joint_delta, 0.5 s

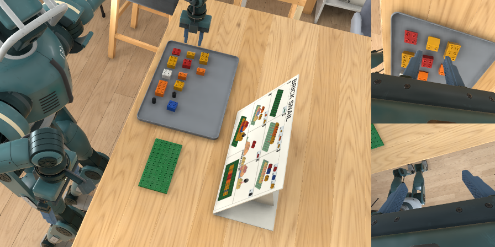R joints 2 124 25 107 -48 102 -151, 325 -354 326, 0 0 -100, 0 -100 0, 110. L joints 103 80 -101 91 -88 92 -75, 421 494 92, 0 0 -100, 100 8 0, 43. Torso joints 432. Base. Camera 645 -718 1241, -10 58 -81, 96 28 8

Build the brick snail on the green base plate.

L491500497499499488498500 B500500500
